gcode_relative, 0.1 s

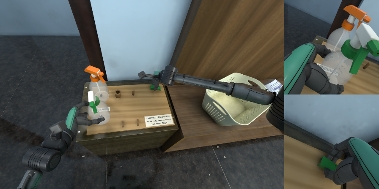R 705 -196 459, 0 0 -100, 98 -19 0, 18, tips 15 30 124, 24 63 126, 6 63 125, -10 40 65, -22 39 58. L 552 97 509, 39 -76 -53, -89 -46 2, 70, tips 15 -5 124, 23 -90 125, 7 -89 125, -10 -43 55, -22 -42 51. Base. Head -10 25. Camera 307 -16 975, 55 -16 -82, -15 -98 9

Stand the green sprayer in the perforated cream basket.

T1 G91 G1 X0.1 Y0.0 Z0.7 A0.0 B0.0 C0.0 S2.7
T1 M100 (thumb) -0.3 1.2 -0.5
T1 M100 (index) -0.2 -1.3 -0.2
T1 M100 (middle) 0.2 -1.0 -0.3
T1 M100 (ring) 0.0 0.0 -1.9
T1 M100 (little) 0.5 0.5 -1.2
T2 G91 G1 X0.0 Y0.0 Z0.0 A0.0 B0.0 C0.0 S54.6
